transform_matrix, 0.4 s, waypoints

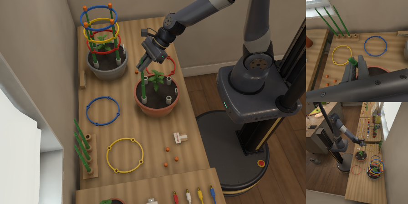R 527 -65 359, 66 22 -72, 32 -95 0, 8. Base. Camera 598 684 1213, -9 -55 -83, -98 17 -1
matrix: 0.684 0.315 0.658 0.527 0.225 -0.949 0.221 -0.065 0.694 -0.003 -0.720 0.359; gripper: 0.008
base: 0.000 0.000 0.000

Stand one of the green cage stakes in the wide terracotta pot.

matrix: 0.685 0.315 0.657 0.527 0.226 -0.949 0.220 -0.065 0.693 -0.002 -0.721 0.345; gripper: 0.000
